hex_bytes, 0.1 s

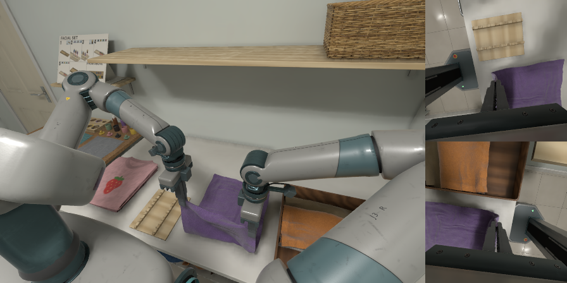R 87 586 371, 0 100 -1, -37 -1 -93, 5. L -142 561 482, 0 100 0, 37 0 93, 3. Base. Camera 1533, -4 54 84, 100 7 0

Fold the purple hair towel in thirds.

800800800800800800FAF7FF7FB7FE800800800FEC800800800
